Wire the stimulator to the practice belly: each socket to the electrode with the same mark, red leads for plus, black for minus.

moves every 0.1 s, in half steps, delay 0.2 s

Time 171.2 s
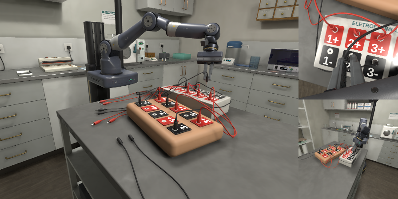C520 R568550446485588454406502535010e505481514

hold
R496498500
hold
hold
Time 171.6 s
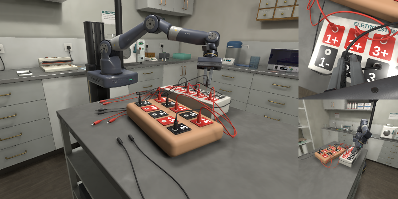C520 R568553446483585450406500533010e505482514

R496498500
R494498499
hold
hold
hold
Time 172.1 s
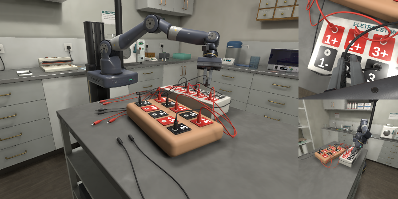C520 R567553446483585450406500533010e505481514

R496512498
R496526496
R498524498
R498512500
R498506502
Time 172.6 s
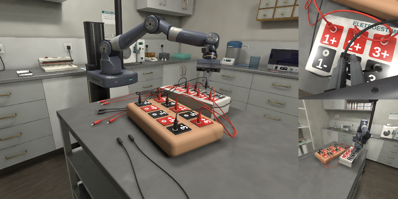C520 R567557445483585450406500533010e505483514

R498508500
R498510500
R496512500
R498508502
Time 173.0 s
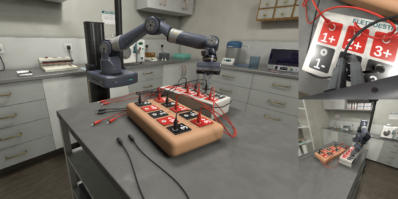C520 R567559445483585450406500533010e506484513

R498506502
hold
hold
R498508500
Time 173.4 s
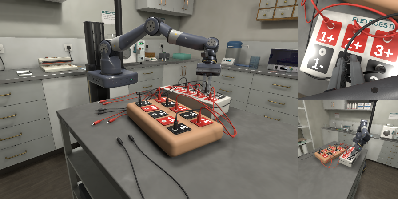C520 R567560445483585450406500533010e506485513

R498514500
R498522500
R498530500
R498526500
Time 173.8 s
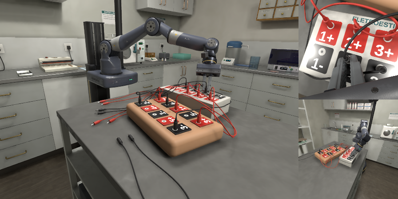C520 R567562445483585450406500533010e506486513

hold
hold
R498512502
R498502502
R498498502
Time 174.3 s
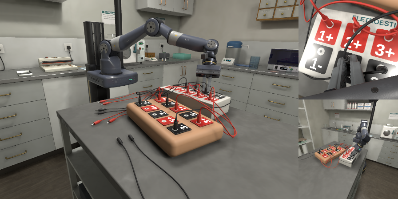C520 R567562445483584449406500533010e506486513

R498496500
R498494502
hold
R498494502
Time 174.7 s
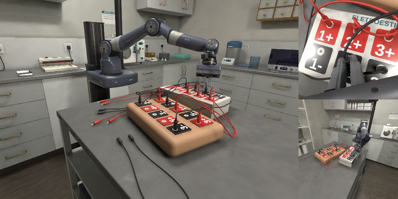C520 R567562445483585450406500533010e506486513

hold
R498494502500500500518
hold
hold
hold
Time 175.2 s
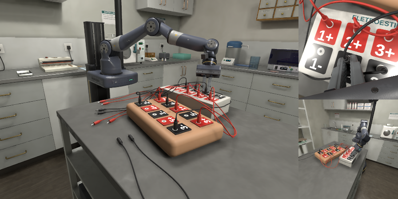C520 R567562445483585450406500533017e506485513

R496498502
R497486508
R500470518
R503450527
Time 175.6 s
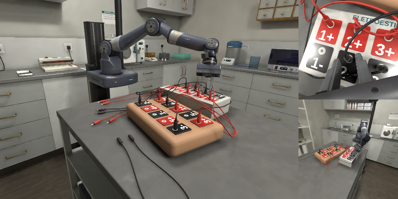C520 R567561446483585450406500533028e506485514

R503438529502498502503
R492436519509488509500
R475442509514480518500
R448458498516476522500
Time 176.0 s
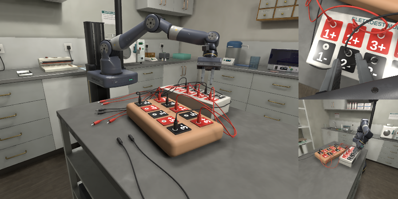C520 R568550451482585451405498531031e505478517

R430478496518474522500
R420488493520474522500
R420492493518472522500
R422496495518474522500
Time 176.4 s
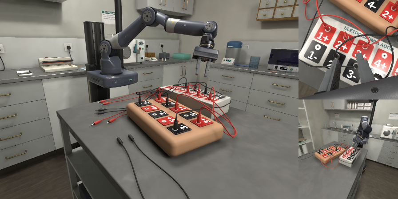C520 R557543451477588458403480511031e498468516

R422496495518474522500
R420496493518474522500
R420496493518474522500
R422498493518474522500
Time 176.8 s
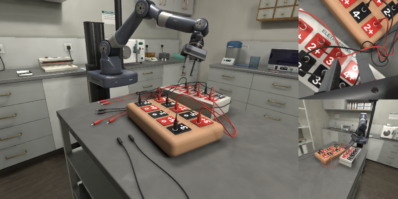C520 R540542449470589465408464487031e490460514

R422498493518474522500
R422496493518474522500
R422496493518474522500
R422496493518474522500
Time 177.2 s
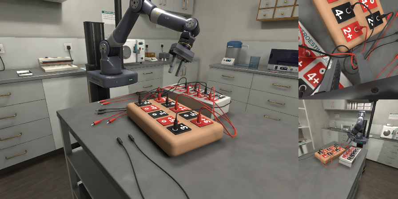C520 R523541448462588470419453464031e483455513

R422496493516474522500
R422496493515474524500
R424496491517474524500
R424496491518474522500
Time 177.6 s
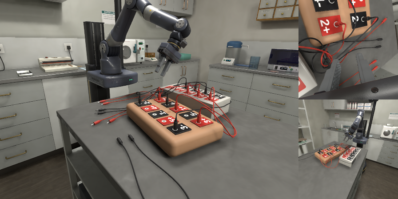C520 R506541446454584473437447443031e477451512

R424496491518474522500
R422496493518474522500
R424496491516474522500
R424496491516474522500
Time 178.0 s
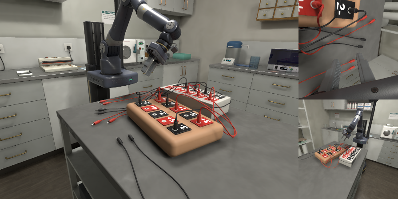C520 R490540444445579473460447425031e472448511

R424498491518474522500
R426502492518474522500
R426506492518474522500
R430516492518474522500
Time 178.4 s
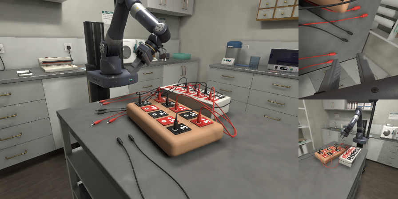C520 R474540442438573472485454413031e466445511

R436528493516474522500
R446544494516474522500
R459554493518474522500
R472564495517474524500
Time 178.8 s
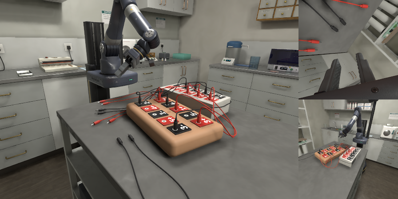C520 R459545440433567468510465407031e464447507

R486568496516474522500
R496570498516472522500
R500568498518472522500
R500560498518474522500
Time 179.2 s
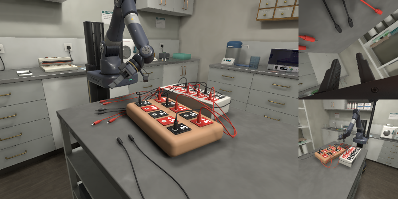C520 R454559439429559462534482408031e469456499

R502542498516476520500
R502522500509484511500
hold
hold
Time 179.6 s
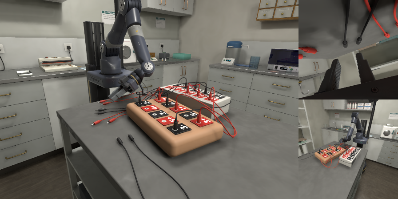C520 R454571438428553455553500415031e475464495

hold
hold
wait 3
R475504489500506500500
R452510478500512500500
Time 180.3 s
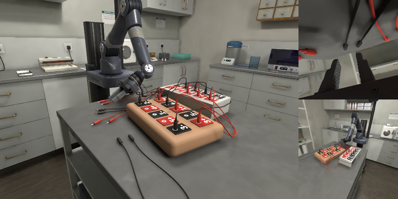C520 R455571438428553455553500415031e475464495

R448516478500514500500
R462520484500512500500
R475526489500508500500
R485528492
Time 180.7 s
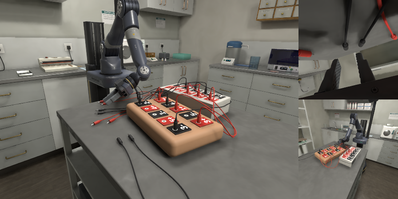C520 R446574434425553461546500411031e470467489

R492524497
R496516500
R498508502
R500502502
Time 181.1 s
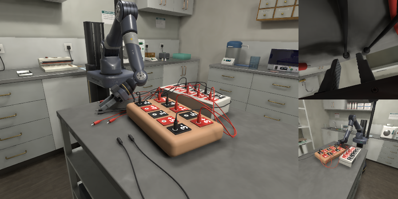C520 R443580433424553463544500410031e470472486

R500502502500500500469
hold
hold
hold
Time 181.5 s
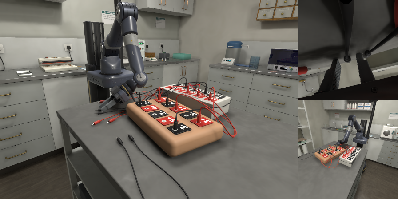C520 R443580433423552463544501410022e470472486

hold
hold
hold
hold
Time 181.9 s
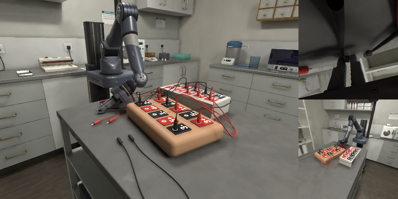C520 R443580433423552463543501410010e470472486

R500478500
R498452500498500496500
R496424502497508488500
R496406502494514479500
R496398504493518477500
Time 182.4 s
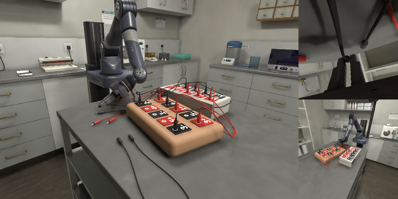C520 R443571433425555464542498409010e467464490

R497402506493518477500
R504400504493518475500
R512404503493520475500
R532412502491520475500
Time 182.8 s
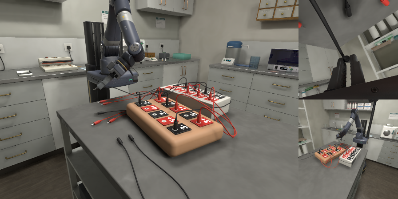C520 R443549433432567470528486405010e457447502

R552424502491518475500
R572444502493518475500
R586466502493518475500
R593484501493518475500
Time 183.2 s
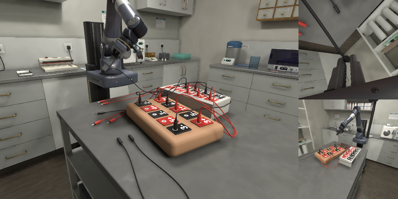C520 R455533433442577475510476403010e455441511

R597496501493518475500
R597502501493516475500
R599502501491516475500
R599500501491518475500
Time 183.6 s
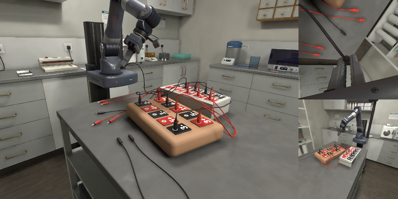C520 R476531433454586477492471405010e461443510

R597502501493518473500
R599502501493518473500
R599502501493518475500
R598502503491518475500
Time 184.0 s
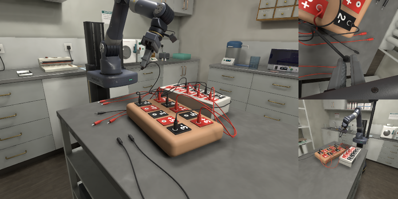C520 R498531433467592478473468409010e467447509

R597500501491518473500
R597500501491516473500
R599500501493516475500
R599500501493518475500
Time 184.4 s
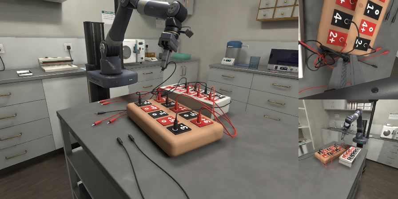C520 R520532434482595475455469416010e475452508

R599500501491518473500
R599500501491518473500
R599500501491518473500
R599502499491516475500
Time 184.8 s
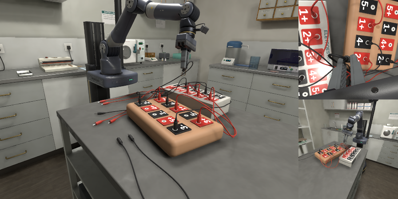C520 R542532434496596471438475426010e483459507

R599504501491516475500
R595514501493518473500
R591526500493518473500
R573550498491518475500
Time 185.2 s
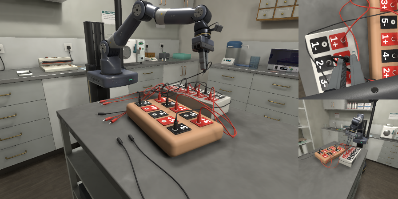C520 R564535434510593465425484436010e492469507

R548570500491516475500
R524570501491516473500
R508554503493516475500
R500528502496510485500
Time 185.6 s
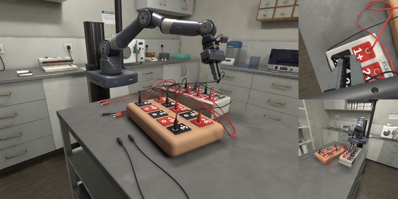C520 R576548434521588457415495448010e497475507

hold
R498500500500500498500
hold
hold
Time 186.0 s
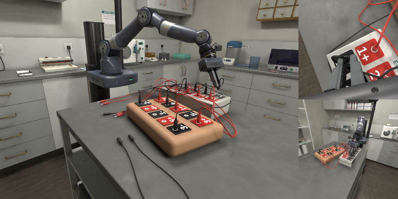C520 R576552434525585454412500452010e496474508

R496512500
R496526500
R496524500
R498512500
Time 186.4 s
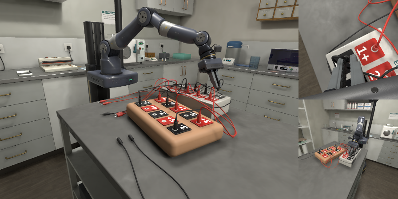C520 R576555434525585454412500452010e497475507

R498508500
R498508500
R498510502
R498512502
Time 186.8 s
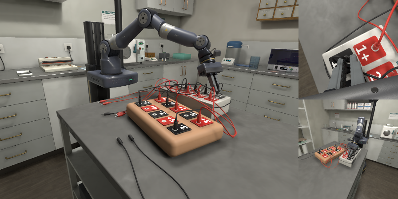C520 R576558434525585454412500452010e497476507

R498516500
R498520500
R498528500
R498532500
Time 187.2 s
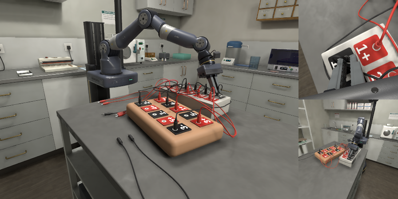C520 R576560434526585454412501452010e497477507

R498532500
hold
R496524502
hold
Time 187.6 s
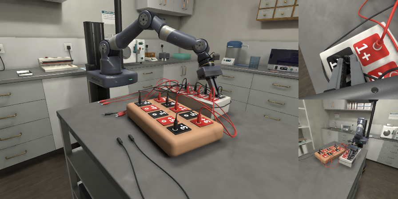C520 R576561434527584453412501452010e498477506

hold
R496512502
R496502502
R496498502
R496494502
hold
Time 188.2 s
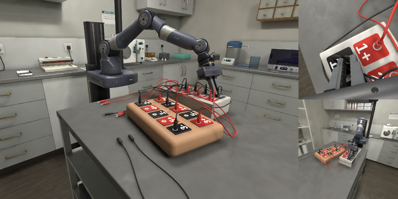C520 R576561434526585454412500452010e498477506

hold
R496494502500500500517
hold
hold
R500500500
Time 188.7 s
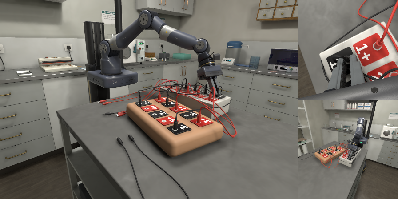C520 R576561434526585454412500452021e497477506

hold
hold
R495490506500500500515
R490474513
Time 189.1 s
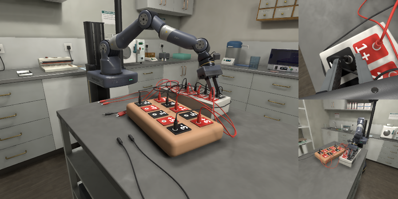C520 R576561434525585454412500452027e498477506

R487456523
R483440528
R475434521499494506500
R465436510500484518500
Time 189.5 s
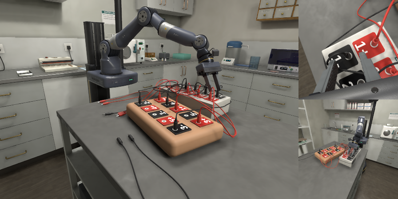C520 R574554437525585454412500452042e494469510

R447452502499478526500
R430470496499476528500
R418486495501476530500
R416492496501476530500
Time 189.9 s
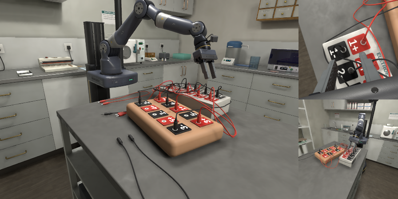C520 R565543439519588456420488441042e488461512

R416496494501474528500
R418496495499474528500
R418496495499476530500
R418496497501476530500
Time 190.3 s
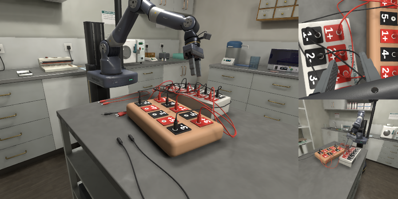C520 R548541438508591459437473427042e481454512

R418496495501476528500
R420496495499476528500
R418498497499476528500
R420496497499476528500
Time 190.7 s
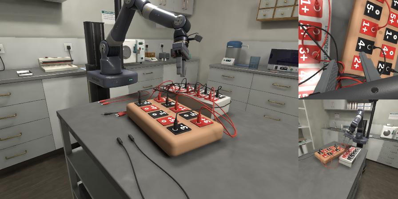C520 R530540437496591459460461417042e475449513

R420496495499476530500
R420496495499476530500
R420496495501476528500
R420496495501476528500
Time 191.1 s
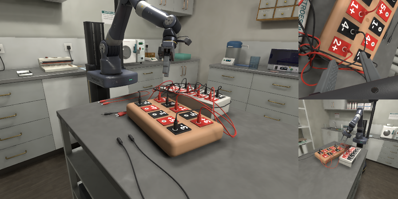C520 R513540435484589456486454412042e470445514

R420496495499476528500
R420498495499476528500
R422496495499476530500
R420496495499476530500
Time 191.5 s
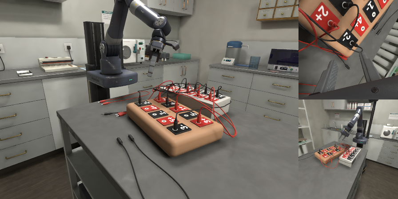C520 R495539434475584452512454412042e464442516

R422498495499476528500
R422502495501476528500
R424510495501476530500
R428520496499476530500
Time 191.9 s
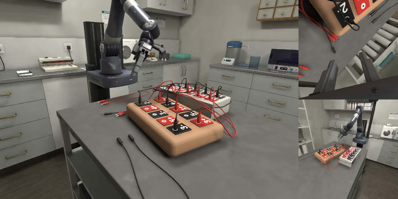C520 R478539433467577446538459417042e458439517

R436534497499476528500
R446548498499474528500
R462560498499476528500
R478568497499476528500
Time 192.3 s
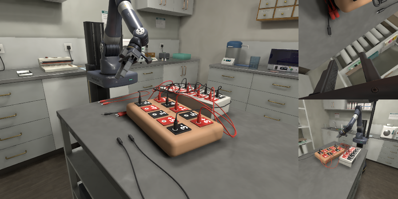C520 R462547432461568438564472429042e457440513

R490574497499476528500
R498576500499476528500
R502568500499474528500
R504554500499474528500
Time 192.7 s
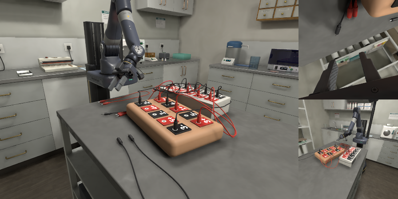C520 R459561431460561431579485440042e464450502

R502534500499480522500
R502514500
R500500500500498502500
hold
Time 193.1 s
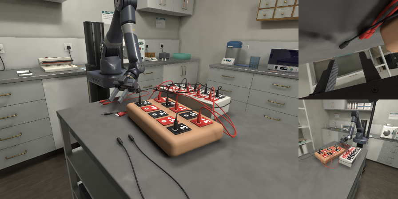C520 R460571431461553425589500454042e469458496

R498498502
R489502491
R475506469
R466514460500502500500
